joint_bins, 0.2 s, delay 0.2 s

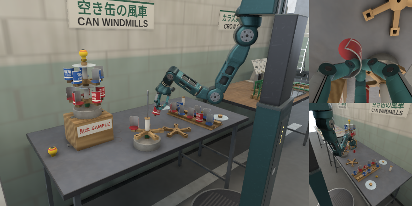R joints -31 14 107 -30 -90 -120, 475 190 169, 13 20 -97, -84 54 0, 0, tips 0 -10 152, 6 4 152, -7 4 152. Torso joints 716. Base. Camera -387 1195 643, 63 -71 -32, -74 -67 2

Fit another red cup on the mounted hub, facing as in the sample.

116 134 122 143 136 86 0 128 128 128 128 128 128 128 128 128 128 128 128 128
